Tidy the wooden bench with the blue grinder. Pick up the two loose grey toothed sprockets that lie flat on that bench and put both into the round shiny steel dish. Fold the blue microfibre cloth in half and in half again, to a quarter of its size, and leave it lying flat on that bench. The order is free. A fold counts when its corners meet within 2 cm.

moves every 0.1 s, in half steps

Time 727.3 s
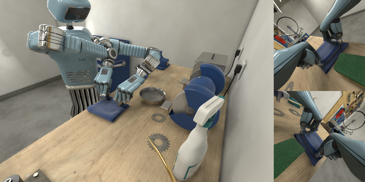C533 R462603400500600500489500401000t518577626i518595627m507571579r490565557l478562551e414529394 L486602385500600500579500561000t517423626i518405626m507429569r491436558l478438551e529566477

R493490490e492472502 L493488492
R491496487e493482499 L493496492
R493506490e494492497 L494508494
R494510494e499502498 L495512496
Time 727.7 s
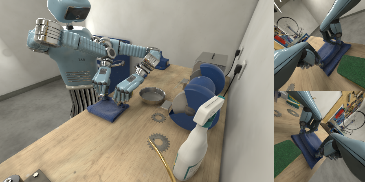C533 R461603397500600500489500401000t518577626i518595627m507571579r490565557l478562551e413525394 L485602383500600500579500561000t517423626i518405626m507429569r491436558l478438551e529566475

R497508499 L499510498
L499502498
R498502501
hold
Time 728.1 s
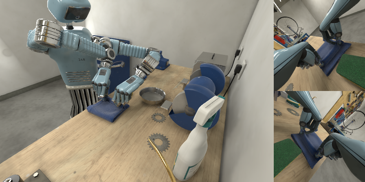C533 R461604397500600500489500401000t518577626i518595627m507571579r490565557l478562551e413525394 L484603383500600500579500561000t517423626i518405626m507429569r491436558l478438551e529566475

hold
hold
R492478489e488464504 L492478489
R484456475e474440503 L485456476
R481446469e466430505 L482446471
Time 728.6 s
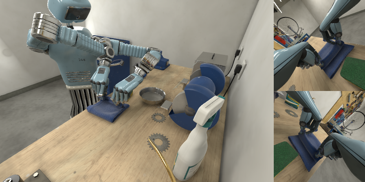C533 R459599395500600500489500401000t518577626i518595627m507571579r490565557l478562551e410519394 L483598380500600500579500561000t517423626i518405626m507429569r491436558l478438551e529565472

R481444469e462438502 L481446469
R480446468e459452495 L480446468498500501500
R476450465e454466486 L476450463
R473458458m501499496 L472458456
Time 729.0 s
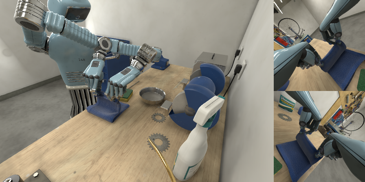C533 R455588387500600500490500401000t518577626i518595627m507571579r490565557l478562551e401507393 L478587373500600500579500561000t517423626i518405626m507429569r491436558l478438551e529561461

R470470453 L471470454
R469494451 L470492453
R473514458m500499496 L472514456
R488532482 L488530482
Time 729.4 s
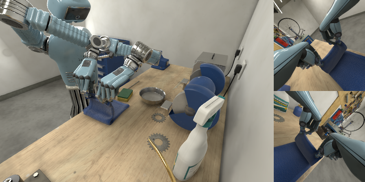C533 R448586377500600500490500401000t518577626i518595627m507571578r490565557l478562551e391506388 L472585362500600501579500561000t517423626i518405626m507429569r491436558l478438551e527563449

R507540512 L507538512
R523532538 L523534538
R531522549m500499496 L531524549
R530520552 L530520552
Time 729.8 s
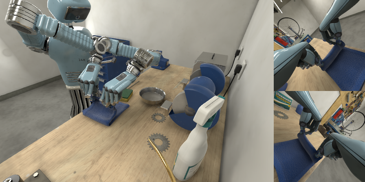C533 R452593383500600500490500401000t518577626i518595627m507571578r490565557l478562551e399511390 L476592369500600500579500561000t517423626i518405626m507429569r491436558l478438551e528565458

R526524547 L526522547
R522526540 L522524540
R519526535m500499496 L521526534
R516526530e531532511 L518526529
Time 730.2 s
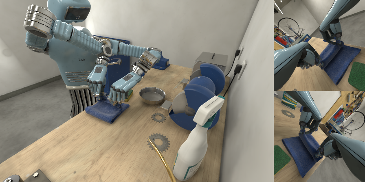C533 R458598392500600500489500401000t518577626i518595627m507571577r490565557l478562551e409515394 L482597378500600499579501561000t517423626i518405626m507429569r491436558l478438551e529564469

R513524525e521544498 L513526525
R510522519m500499496e516540496 L510524519
R509520516e512532498 L509518516
Rm500499496e509520500 L505510509
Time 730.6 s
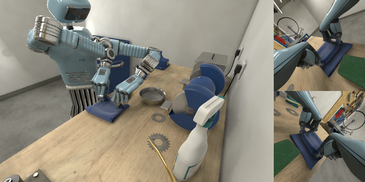C533 R460604397500600500489500401000t517577626i518595627m507571574r490565557l478562551e413524394 L484602382500600500579501561000t517423626i518405626m507429569r491436558l478438551e529566475

Rm500499496
R498502501
Rm500500496
hold
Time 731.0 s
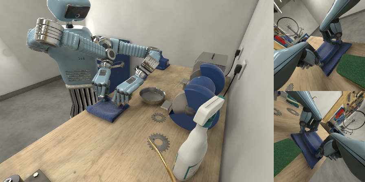C533 R461604397500600500489500401000t517577626i518595627m507571572r490565557l478562551e413525394 L485603383500600500579500561000t517423626i518405626m507429569r491436558l478438551e529565475

Rm500499497
Rm500499497
hold
Rm500499498
Rt500519492i504478491r500500501 Lt501482492i504521492l501500501
R498498501t500509497i502490496m500499501r500500504l501499503 Lt500492497i501508497m500501501r500501505l501500503
R500496500t499499500i499509500m500497507r500497508l501499504 L498498501t499505501i499491501m500503506l502503506
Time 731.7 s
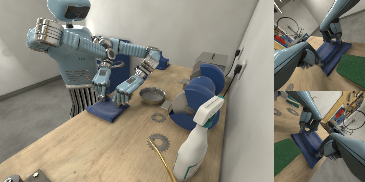C533 R461604397500600500489500401000t518577627i518595627m507571570r490564559l478562552e413524394 L484603383500600500579500561000t517423626i518405626m507429569r491436559l478438552e529565475

R500494500t499492500i498518500m500496510r500499511l501500507 L498494501t499512501i498482501m500504510r500501511l502501510
R498492501t499491500i498519500l501500505 L500492500i498480501r500500506
R498492501t499490500m500499506r500501505 L500490500t500507500m500501506l501499505
R500490500t499495501i500503500m500501503r500500503l501500502 L498490501t499506500i500497500m500498504r500500503
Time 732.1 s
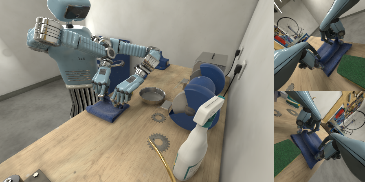C533 R461602397500600500489500401006t517568627i516615627m507567580r491563570l479561559e413524394 L485601383500600500579500561008t516434627i516385628m507433579r491437568l479439561e529564475

R501486502t499494501i500499500r500500502l500500502 L499486503t500501500
R500482504t500501499i500498500l500500502 L502482504t500502499
R501476506t500502498l501500502 L504476507t500495498r499500502
R504470507 L505470509t500497499
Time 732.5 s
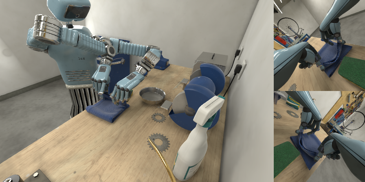C533 R461599398500600500489500401012t517563628i516613627m506570582r491563572l479561561e413521395 L485597383500600500579500561014t517438628i516386628m507430582r491437571l480439562e529562476

R505462509e497496499 L503462510
R505460509l501500501 L504460507
R503466505 L503464505
R500476504 L500474504
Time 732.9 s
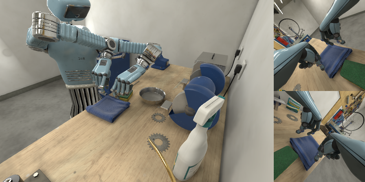C533 R462591400500600500489500401012t517563627i516613627m506570581r491563572l480561562e412519395 L486589385500600500579500561012t517437627i516386628m507430582r490437572l479439562e529558477

R499486503
hold
R499500498
hold
hold
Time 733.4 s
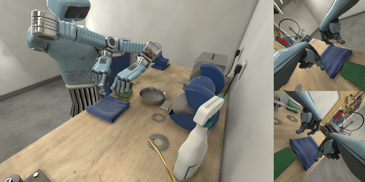C533 R462589400500600500489500401012t517563627i516613627m506570581r491563572l480561562e411518395 L486588385500600500579500561012t517437627i516386628m507430582r490437572l479439562e529558477

R496520497e502520495 L509488509e501502506
R497542495 L521474518e500500513
R496554493 L531468529502498499500
R497554495 L541460537500496500500
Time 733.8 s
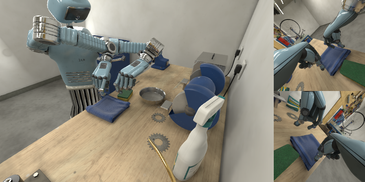C533 R462597398500600500489500401012t517563627i516613627m506570581r491563572l480561562e412523394 L490583389500600500579500562012t517437627i516386628m507430582r490437572l479439562e529558480

R496550497 L547462545500496500500
R498538496 L554462550502496499500
R497526499 L559464554502496499500
R498516501t499499500i500499500 L564464559502496499500
